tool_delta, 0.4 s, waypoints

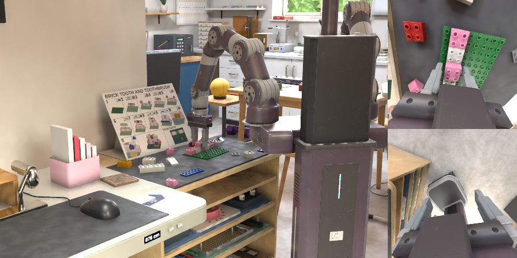R 613 463 2108, 0 100 -1, 99 0 -17, 94. L 24 551 2105, 0 100 -1, 79 0 -62, 43. Base. Camera 1319, 0 23 97, 100 0 0

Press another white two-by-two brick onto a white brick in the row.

R500500500500500500500 L501505477500500501500 B500500500
